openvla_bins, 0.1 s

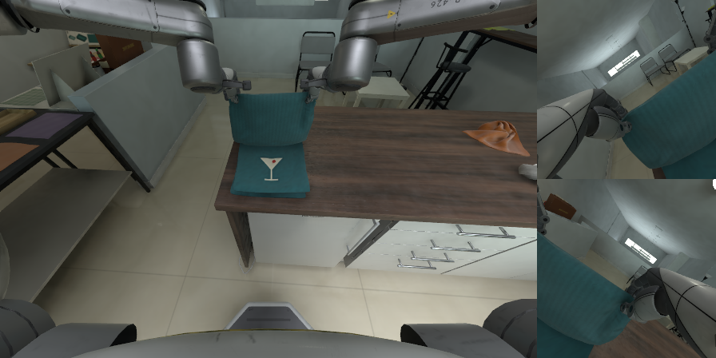R 133 -251 585, -5 35 93, -5 -94 35, 3, tips 20 59 131, 25 78 135, 6 78 135, -11 74 132. L -111 -246 583, 3 35 94, -1 94 -35, 0, tips 21 -63 130, 24 -81 136, 6 -78 134, -11 -75 131. Base. Head 0 49. Camera 1378, 0 -66 -75

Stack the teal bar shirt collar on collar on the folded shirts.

128 135 128 129 128 128 0 128 128 128 128 128 128 128 128 128 128 128 128 128 135 128 129 128 128 0 128 128 128 128 128 128 128 128 128 128 128 128 128 128 128 128 128
